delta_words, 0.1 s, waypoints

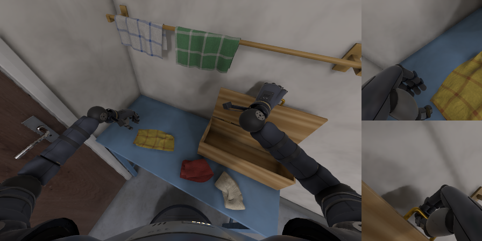R 362 385 426, 62 63 47, 30 -74 59, 0, tips 15 44 123, 20 52 125, 5 48 124, -13 56 122, -27 58 108. L -262 617 450, 10 99 0, -45 5 -89, 30, tips 15 -24 124, 21 -69 125, 4 -69 125, -13 -70 122, -28 -71 109. Base. Head 0 52. Camera 720, 0 79 61, 100 0 0

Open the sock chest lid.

R right 1 up 1 away 3 tipaway 0t503520490i499487494m500495497r501496498l500499501 L right 0 tipaway 0i500500500m500500500r500500500l500500500 B500500501
